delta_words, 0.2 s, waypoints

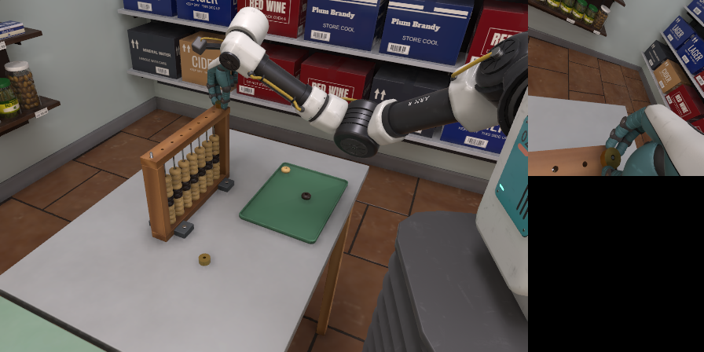R -89 421 934, -1 100 -2, -50 1 87, 18, tips 14 30 124, 24 63 125, 6 63 125, -10 41 58, -21 40 53. Base. Camera 650, 3 57 82, 100 -4 0

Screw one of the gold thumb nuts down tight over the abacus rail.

R left 2 near 2 cw 29 tipright 1 close 15t502509497i499494498m500495498r500500499l500500499 B500500500
